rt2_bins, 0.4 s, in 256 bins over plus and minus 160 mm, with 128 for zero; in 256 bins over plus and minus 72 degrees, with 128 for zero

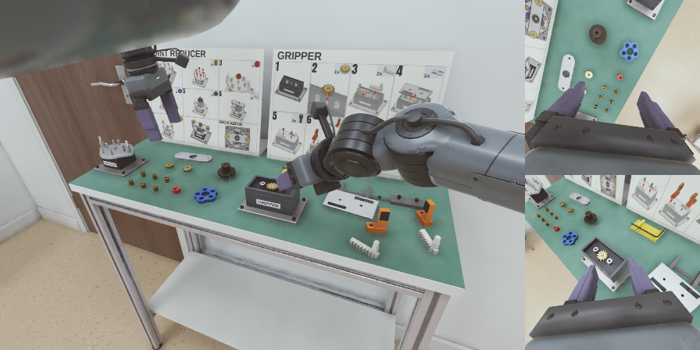R 439 -35 101, 48 58 -65, 77 -64 0, 55. L 458 291 169, 4 -13 -99, -97 -24 -1, 94. Base. Camera -35 -183 415, 77 36 -52, 39 -92 -5

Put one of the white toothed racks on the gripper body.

0 105 61 121 127 129 139 105 128 128 128 128 128 128 0 128 128 128
